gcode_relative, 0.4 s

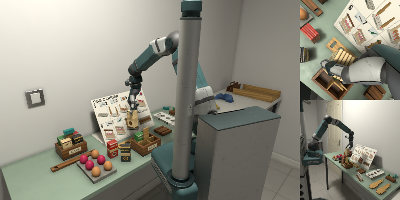R 499 134 243, -56 -23 -80, 74 31 -60, 0, tips 69 40 112, 20 44 118, 5 40 64. Base. Camera -508 452 692, 88 -34 -34, -36 -93 0

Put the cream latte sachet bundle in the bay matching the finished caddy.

G91 G1 X-42.0 Y-1.4 Z-13.9 A-0.1 B0.0 C-30.8 S0.0
